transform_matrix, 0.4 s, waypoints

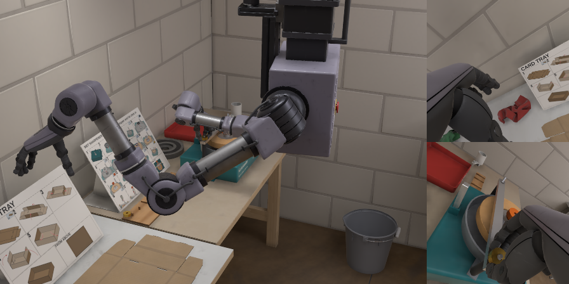R 456 -563 184, 1 -1 -100, -42 -91 0, 21, tips 14 29 124, 22 63 125, 5 67 125, -12 43 56, -28 40 51. L 593 424 528, 0 0 -100, -100 0 0, 96, tips 15 12 123, 26 -105 124, 5 -106 125, -16 -106 122, -40 -102 103. Base. Camera -112 1562 1202, 22 -88 -43, -97 -23 -1
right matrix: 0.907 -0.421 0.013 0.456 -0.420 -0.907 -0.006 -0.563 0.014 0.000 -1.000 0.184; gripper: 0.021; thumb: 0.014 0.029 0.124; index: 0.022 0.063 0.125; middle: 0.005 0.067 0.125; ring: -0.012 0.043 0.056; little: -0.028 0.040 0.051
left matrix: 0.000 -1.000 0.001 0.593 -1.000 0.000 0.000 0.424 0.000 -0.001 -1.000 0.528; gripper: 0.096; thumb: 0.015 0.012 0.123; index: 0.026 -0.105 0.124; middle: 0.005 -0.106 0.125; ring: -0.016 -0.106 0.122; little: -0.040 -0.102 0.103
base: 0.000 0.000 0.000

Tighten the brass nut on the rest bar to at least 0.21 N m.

right matrix: 0.917 -0.399 0.000 0.454 -0.399 -0.917 0.000 -0.562 0.000 0.000 -1.000 0.184; gripper: 0.024; thumb: 0.014 0.028 0.124; index: 0.022 0.064 0.125; middle: 0.005 0.068 0.125; ring: -0.012 0.042 0.056; little: -0.027 0.040 0.051
left matrix: 0.000 -1.000 0.000 0.593 -1.000 0.000 0.000 0.425 0.000 0.000 -1.000 0.527
